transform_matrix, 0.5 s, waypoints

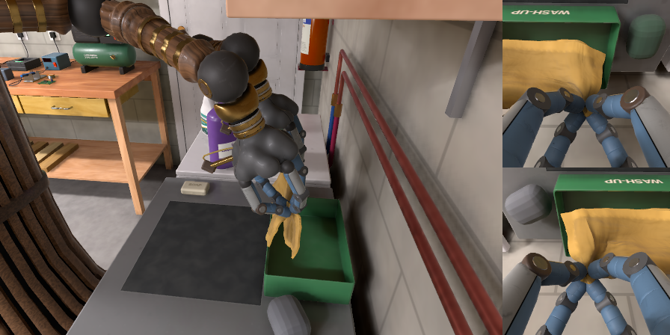R 806 -27 211, 43 5 -90, 54 79 31, 5, tips 0 -13 174, 16 1 174, -2 12 173, -12 1 172. L 786 141 211, 43 6 -90, -73 61 -31, 5, tips 0 12 175, 14 -3 174, 2 -12 174, -13 0 175. Base. Camera 856 -529 610, -21 82 -52, 97 25 0
right matrix: -0.724 0.538 0.431 0.806 0.616 0.786 0.055 -0.027 -0.309 0.306 -0.901 0.211; gripper: 0.005; thumb: 0.000 -0.013 0.174; index: 0.016 0.001 0.174; middle: -0.002 0.012 0.173; ring: -0.012 0.001 0.172
left matrix: -0.536 -0.726 0.432 0.786 -0.787 0.614 0.057 0.141 -0.307 -0.309 -0.900 0.211; gripper: 0.005; thumb: 0.000 0.012 0.175; index: 0.014 -0.003 0.174; middle: 0.002 -0.012 0.174; ring: -0.013 0.000 0.175
base: 0.000 0.000 0.000

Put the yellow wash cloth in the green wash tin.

right matrix: -0.745 0.558 0.366 0.811 0.614 0.788 0.048 -0.025 -0.262 0.260 -0.929 0.194; gripper: 0.000; thumb: 0.000 0.004 0.163; index: -0.010 0.000 0.155; middle: 0.000 -0.011 0.156; ring: 0.012 0.000 0.155
left matrix: -0.555 -0.746 0.367 0.791 -0.790 0.611 0.047 0.142 -0.260 -0.264 -0.929 0.195; gripper: 0.000; thumb: 0.000 -0.006 0.162; index: -0.014 0.000 0.154; middle: 0.000 0.016 0.153; ring: 0.015 0.000 0.153
